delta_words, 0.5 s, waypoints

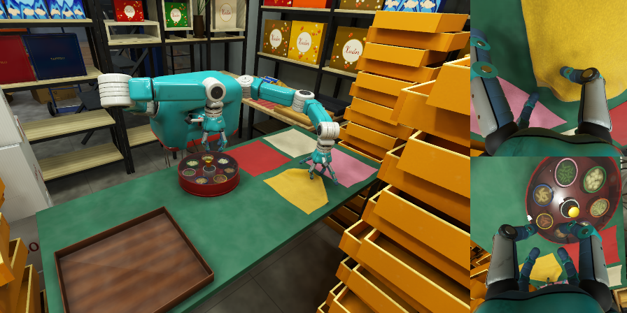R -63 458 818, 0 100 0, 60 0 80, 48, tips 0 -30 123, 31 0 124, 0 31 123, -31 0 123. L 382 627 896, 0 100 0, -81 1 -58, 51, tips 0 32 123, 96 0 109, 0 -32 123, -95 0 109. Base. Camera 648, 2 52 85, 100 -4 0

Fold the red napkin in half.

R right 0 open 1t500500500i500500500m500500500r500500500 L right 7 down 1 away 5 open 1t500501500i500500500m500499501r500500500 B500500500
